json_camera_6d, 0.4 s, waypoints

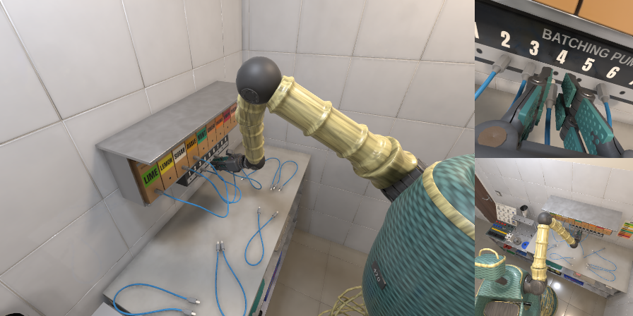R -108 31 1131, -82 9 56, 44 -52 73, 16. Base. Camera 919, -2 -82 -57
{"arm": {"position": [-0.108, 0.031, 1.131], "rotation": [-0.357, -0.847, -0.394, 0.439, -0.524, 0.730], "gripper": 0.016}, "base": [0.000, 0.000, 0.000]}

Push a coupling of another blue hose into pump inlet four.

{"arm": {"position": [-0.107, 0.031, 1.135], "rotation": [-0.357, -0.849, -0.390, 0.438, -0.521, 0.733], "gripper": 0.000}, "base": [0.000, 0.000, -0.001]}
